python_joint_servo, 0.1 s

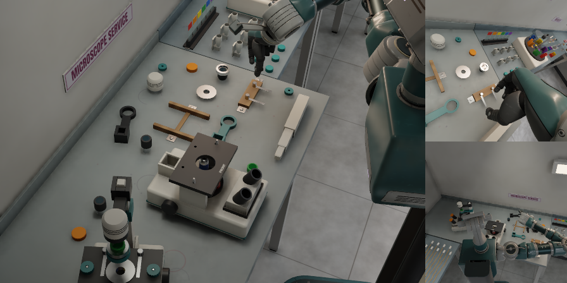R joints 108 91 -105 141 64 -107 119, 343 -353 169, 1 10 -99, 29 -95 -9, 23, tips 15 21 124, 15 73 126, 6 43 74, -10 40 66, -22 39 60. Torso joints 640. Base. Camera 385 862 1186, 3 -68 -73, -99 -9 5
arm.servo_j([1.886, 1.585, -1.830, 2.456, 1.112, -1.874, 2.080])
arm.gripper.move(0.023)
arm.move_thumb(0.015, 0.021, 0.124)
arm.move_index(0.015, 0.073, 0.126)
arm.move_middle(0.006, 0.043, 0.074)
arm.move_ring(-0.010, 0.040, 0.066)
arm.move_little(-0.022, 0.039, 0.060)
torso.move(0.640)
base.move(0.000, 0.000, 0.000)

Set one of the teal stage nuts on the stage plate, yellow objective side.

arm.servo_j([1.840, 1.714, -1.843, 2.470, 1.057, -1.903, 2.128])
arm.move_thumb(0.015, 0.020, 0.125)
arm.move_index(0.015, 0.074, 0.125)
arm.move_little(-0.021, 0.039, 0.059)
